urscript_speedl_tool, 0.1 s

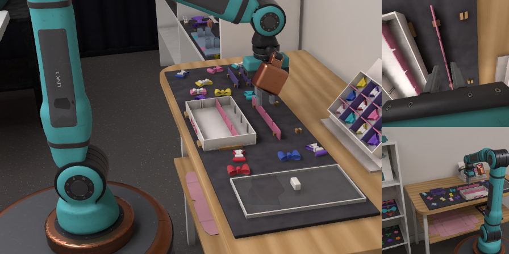R 171 589 1317, 0 100 -1, 98 0 19, 24. Camera 658, -2 45 89, 100 5 0

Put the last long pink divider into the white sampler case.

speedl(in_tool([-0.001, -0.001, 0.045, -0.01, -0.01, -0.04]), a=5)
rq_move(198)
